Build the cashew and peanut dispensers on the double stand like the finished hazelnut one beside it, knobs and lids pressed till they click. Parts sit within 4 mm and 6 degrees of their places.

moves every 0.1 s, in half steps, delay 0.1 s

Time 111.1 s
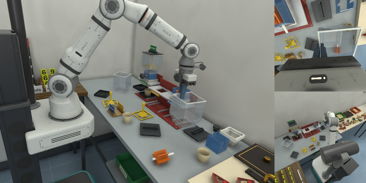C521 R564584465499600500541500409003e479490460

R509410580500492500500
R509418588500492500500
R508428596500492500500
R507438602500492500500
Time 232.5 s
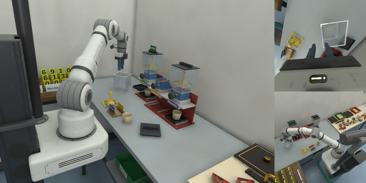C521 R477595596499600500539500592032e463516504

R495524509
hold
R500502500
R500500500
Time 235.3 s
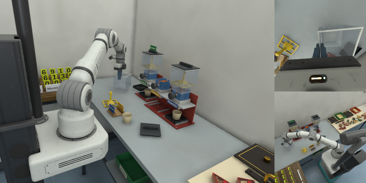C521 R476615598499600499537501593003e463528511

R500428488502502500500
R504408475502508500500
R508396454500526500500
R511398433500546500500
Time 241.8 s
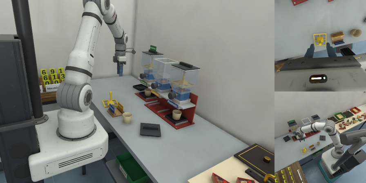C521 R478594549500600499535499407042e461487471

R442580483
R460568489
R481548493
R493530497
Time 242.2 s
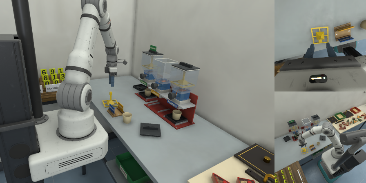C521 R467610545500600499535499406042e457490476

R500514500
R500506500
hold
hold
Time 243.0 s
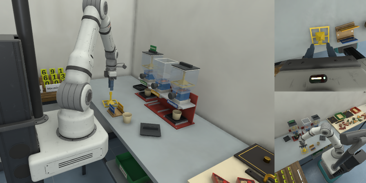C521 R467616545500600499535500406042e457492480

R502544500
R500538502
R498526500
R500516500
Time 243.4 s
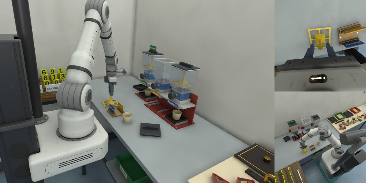C521 R467625545500600499535499406042e458496485

hold
R500502500
R500500500500500500460
R500500500500500500460
R500498500500500500460
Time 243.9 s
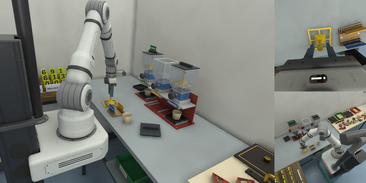C521 R467627545500600499535499406042e459497486

R500498500500500500462
hold
hold
hold
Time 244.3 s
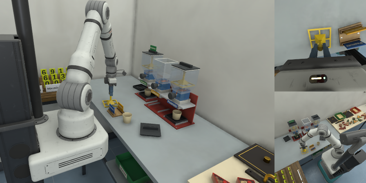C521 R467627545500600499535499406017e459497486

hold
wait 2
R500484500
R500462498
R505434491
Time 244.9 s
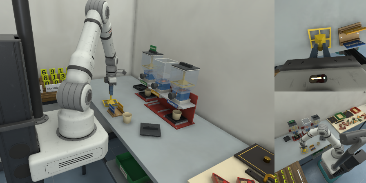C521 R467624545500600499535499406016e459496486

R510414484
R519398479
R526390475
R534388476500498500500
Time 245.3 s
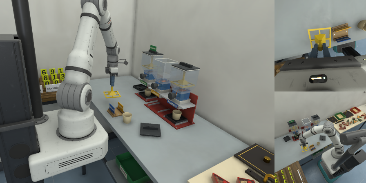C521 R470605542499600500535500406016e458488474

R541390477500496500500
R549394480498494500500
R554396483498494500500
R561400488500494500500
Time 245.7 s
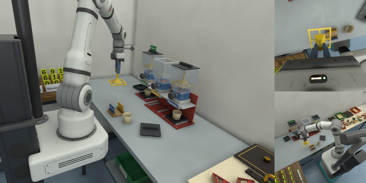C521 R480581537499600499538500407016e458481459

R567402491500494498500
R574406494500492498500
R579412499500492500500
R584416502500494500500
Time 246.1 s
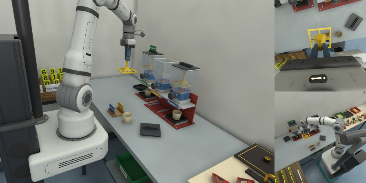C521 R495560535499600500543500410016e460479452

R588418505498494498500
R592424507498494498500
R595428510500494500500
R597432512502494500500
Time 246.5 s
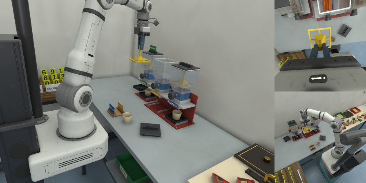C521 R514542537499600499547500412016e467481456

R600438514500494498500
R604448515500494498500
R607462519500494500500
R600486518500496500500
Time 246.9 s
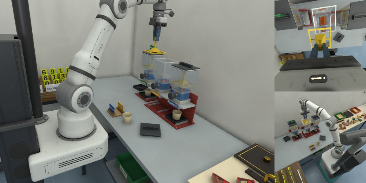C521 R536529540499600500551500414016e480489466

R586512516
R557536513500498498500
R530550507
R511542502
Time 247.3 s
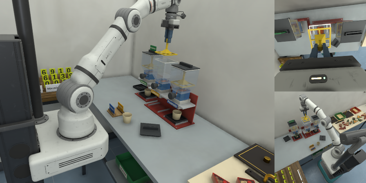C521 R552533543499600499553500415016e494502476

R504528499
R500516500
hold
hold
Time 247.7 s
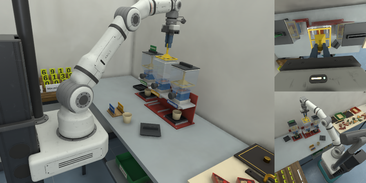C521 R553539543499600499553500415016e494501475

R500498500
R500500500
R500508500
R502514500
R502518500
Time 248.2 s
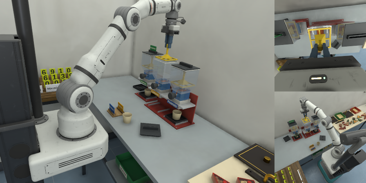C521 R553540543499600499553500415016e494501475

R500520500
R498518500
R498512500
R500506500
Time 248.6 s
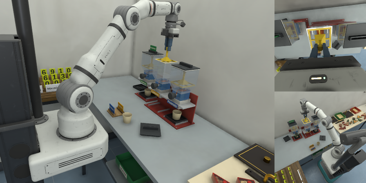C521 R553544543499600499553500415016e493500474

hold
hold
R500512500
R500526500
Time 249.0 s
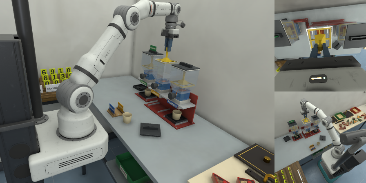C521 R553545543499600499553500415016e493500474

R500540500
R500550500
R500560500
R500560500
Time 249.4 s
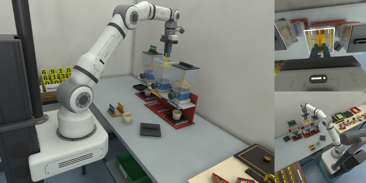C521 R553555543499600499553500415016e493499474

R500552498
R500542498
R498528500
R498516500
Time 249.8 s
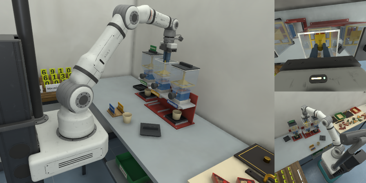C521 R553566543499600499553500415016e493499473

R500506500
hold
hold
hold
R500500500500500500517
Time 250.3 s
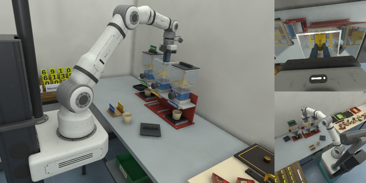C521 R553567543499600499553500415016e493499474

hold
hold
hold
hold
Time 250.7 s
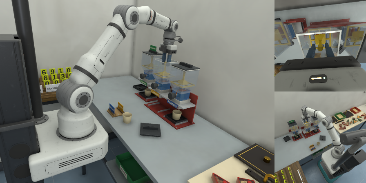C521 R553567543499600499553500415033e493500474

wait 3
R498480500
R498460498
R497442496
R494436489500500500540
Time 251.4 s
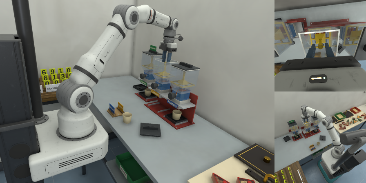C521 R553563543499600499553500415033e492499473

R480450465500500500540
R463476439500500500540
R450504417500500500540
R445530404500500500540
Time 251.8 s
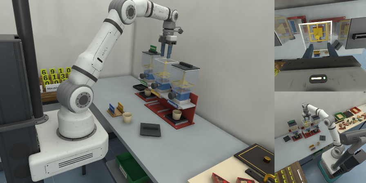C521 R549553536499600500553500415053e487492466

R447548400500500500540
R450558399498498500535
R457568402498486502500
R464574405498474502500
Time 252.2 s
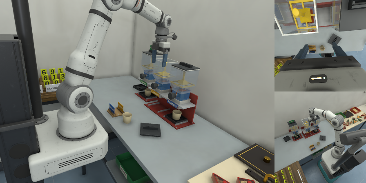C521 R537562514500600500553500415089e475481450

R472580407500460500500
R479586412500450500500
R486594417498446500500
R493598424498446500500
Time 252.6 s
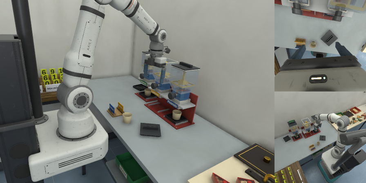C521 R531580494499600500575501434106e469478441

R500602429500446500500
R505606436500446500500
R509610446500446498500
R511608458500450498500
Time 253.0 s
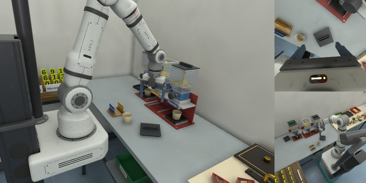C521 R530602479499600500595501469106e476479441

R507594470498464500500
R505578483498478500500
R501554494500490498500
R500532498
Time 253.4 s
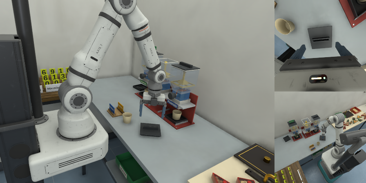C521 R532623472498600499600502496106e490486447

R500514500
R500504500500500500500
hold
hold
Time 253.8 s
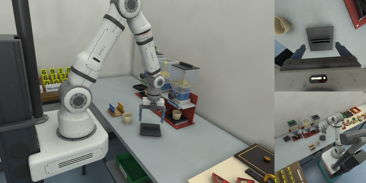C521 R532628471499600500600501498106e493488449

R502514500
R502530500
R502544502
R502548500
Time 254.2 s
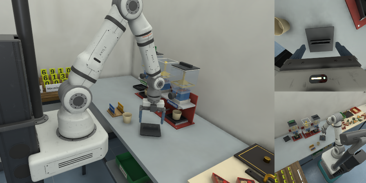C521 R532631471499600500600501498106e495490450

R500538500
R500522500
R500510500
hold
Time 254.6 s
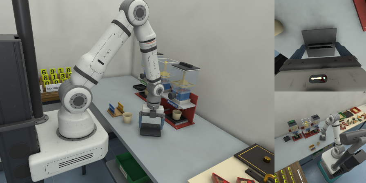C521 R532639472499600500600501498106e501495454

hold
R500498500500500500460
R500498500500500500460
R500500500500500500460
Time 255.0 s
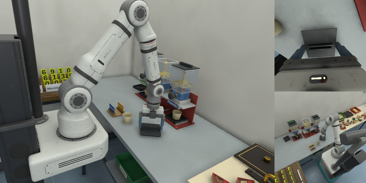C521 R532639472499600500600501498103e502495454

R498500500500500500460
R498500500500500500460
R500498500500500500460
R500498500500500500490
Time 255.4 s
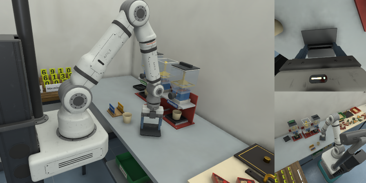C521 R532639472499600500600501498083e502495454

R500500500500500500490
R500500500500500500490
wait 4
R500478500
R500454500
R498430500500504500500
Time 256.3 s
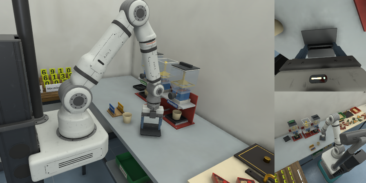C521 R532638472499600500600501498083e501494453

R499412504500510500500
R499394508500520500500
R500384512500530500500
R499380518500538502500
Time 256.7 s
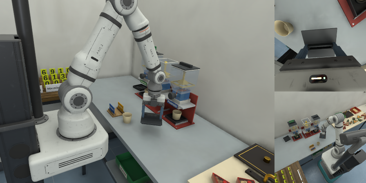C521 R532619473500600500599500489083e487484446

R500380524500542502500
R499382531500544500500
R500384538500544500500
R502388546500542500500
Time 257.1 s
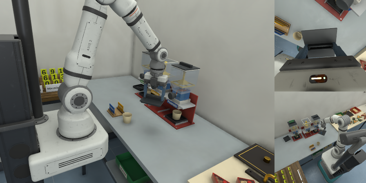C521 R532593478499600500592501460083e471478438

R503392554500542502500
R504396562500544502500
R506400570500544500500
R509410580500540500500
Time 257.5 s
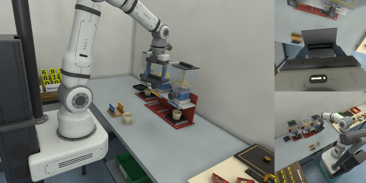C521 R533569489499600500574501432083e466476436

R513418589500534500500
R520428596500524500500
R525436601502512500500
R536450605502504500500
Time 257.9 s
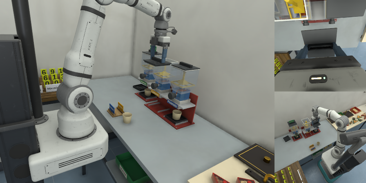C521 R536551508499600499554499416083e471479444

R544464606
R554486604
R557504596
R549526575
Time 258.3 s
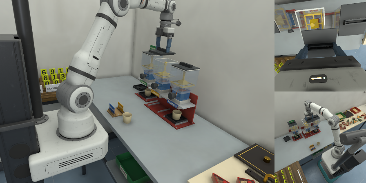C521 R545542531499600499553500415083e484489462

R537540551
R520536525
R507526507
R500512500
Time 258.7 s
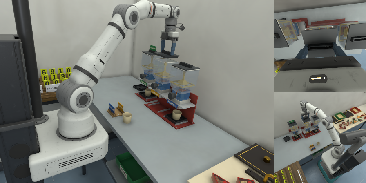C521 R553549543499600499553500415083e493499473

hold
hold
R502508500
R504516501
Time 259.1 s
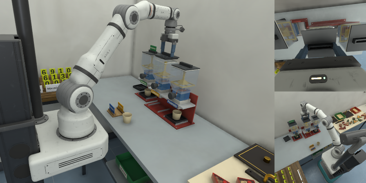C521 R553551543499600500553500415083e493499473

R504522501500502500500
R502522500
R500518500
R498514500
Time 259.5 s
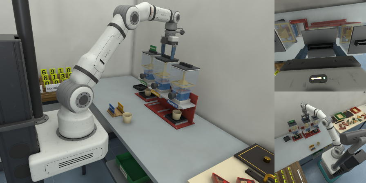C521 R554555543500600500552500415083e493500473

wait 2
R500510500
hold
R500508500
R500496500
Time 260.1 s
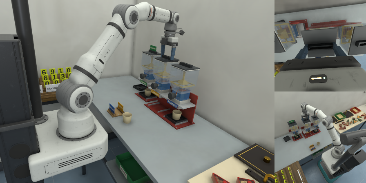C521 R554556543501600500552500415083e493499473

R498482500
R500474500
R498474498
R500486498
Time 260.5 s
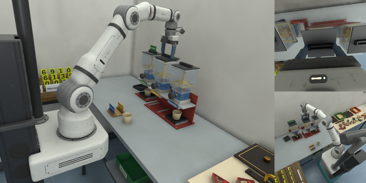C521 R554553543499600500552500415083e493500474

hold
hold
hold
R498508500499498504500
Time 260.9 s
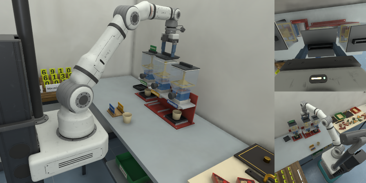C521 R554551543499600500552500415083e493500474

R498516502495498507500
R500522502
R500520502
R500516498
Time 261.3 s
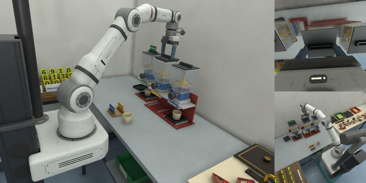C521 R554555544496600497553500415083e495502475

R500514498
hold
hold
hold
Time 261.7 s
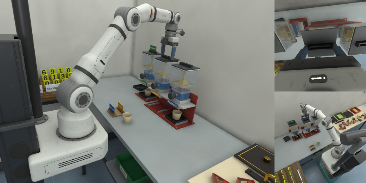C521 R554556544497600498553500415083e494501475

R500496498
R500482498
R500474500
R498476500
R498486500
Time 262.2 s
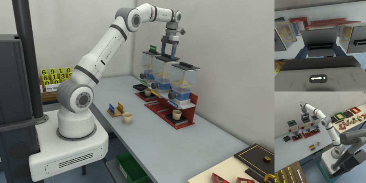C521 R554553543496600497553500415083e495502475

hold
hold
R502506500499500504500
R504512501497500507500
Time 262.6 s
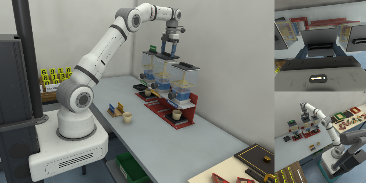C521 R554551544496600497553500415083e495502476

R504520501497500507500
R502520500498500502500
R500518498
R500512500
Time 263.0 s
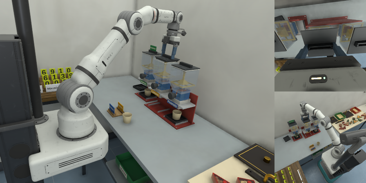C521 R554555544492600496553500415083e497505477

R498512500
hold
hold
hold
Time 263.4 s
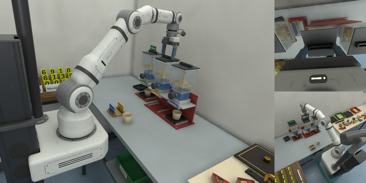C521 R555556544494600496553500415083e497504477

R498496500
R498482500
R500474500
R500474498
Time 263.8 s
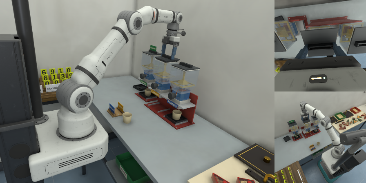C521 R554554544493600495553500415083e497505477

hold
R500496500
hold
hold
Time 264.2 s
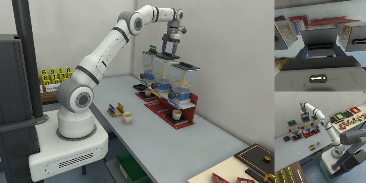C521 R554551544493600496553500415083e498506478

R493506497498500502500
R489514494497500505500
R491520495497500505500
R498520498
